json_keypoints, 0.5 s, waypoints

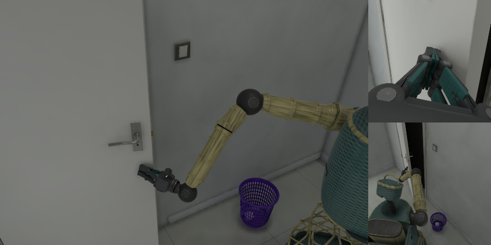R 985 161 826, 97 -14 18, -8 -96 -28, 0. Camera 504 1138 1829, 23 -79 -57, -96 -28 0
{"arm": {"points": [868.2, 177.8, 804.5, 985.8, 170.7, 829.1, 984.1, 151.6, 823.6]}}

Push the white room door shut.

{"arm": {"points": [915.9, 122.8, 804.3, 1030.2, 93.4, 828.3, 1024.7, 74.5, 822.6]}}
